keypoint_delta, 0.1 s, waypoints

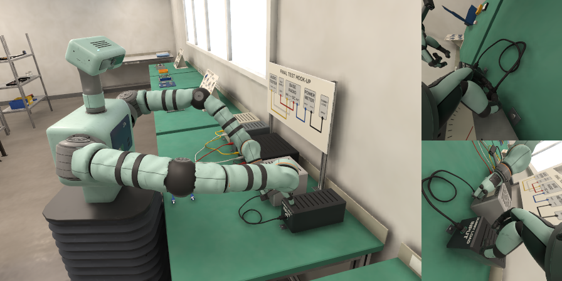R 227 576 743, 36 93 3, 4 -5 100, 16, tips 14 20 91, 14 59 92, 5 37 62. L 167 668 889, 24 97 5, -18 0 98, 3, tips 16 -27 90, 16 -49 91, 6 -37 53. Base. Camera 1553, -3 42 91, 100 7 0

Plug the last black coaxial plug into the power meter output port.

R500500501501500503501501494t500500500i500501500m500500500 L507500504499500495497500503t502482491i503518489m500500500 B500500500
